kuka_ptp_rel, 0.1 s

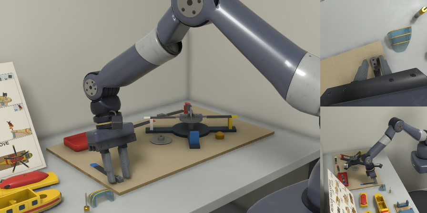R joints -24 64 60 6 71 17, 527 232 25, -27 -2 -96, -8 100 0, 32. Torso joints 508. Base. Camera -384 719 533, 79 -53 -31, -56 -83 -1

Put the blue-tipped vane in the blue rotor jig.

PTP_REL {A1 -0.04, A2 0.03, A3 -0.06, A4 0.00, A5 0.07, A6 0.05}
GRIP(0.1)
